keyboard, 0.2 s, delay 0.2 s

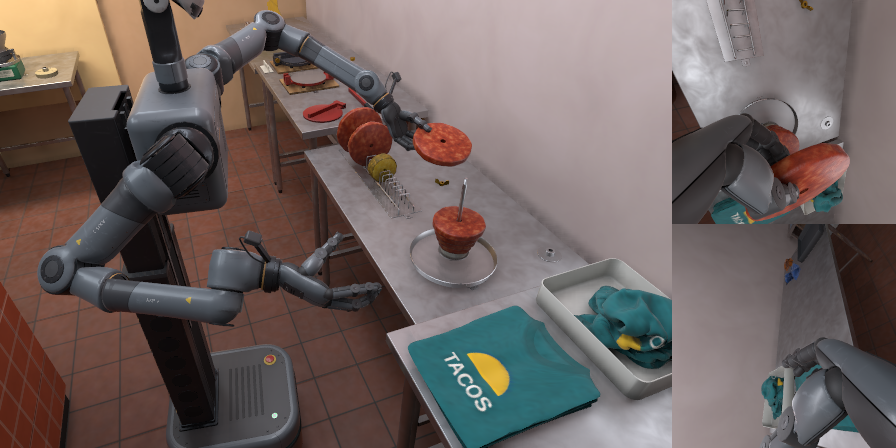R 22 576 629, 83 -8 55, 53 42 -74, 96, tips 17 -13 122, 29 106 123, 6 107 125, -18 107 121. L 244 615 1213, 78 5 -63, -3 -99 -12, 16, tips 16 -31 123, 25 -63 124, 6 -64 123, -14 -63 120. Base. Camera 1775, -1 61 79, 100 2 0

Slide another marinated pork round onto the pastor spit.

L> d17 f10 s32 k3 l1 x15
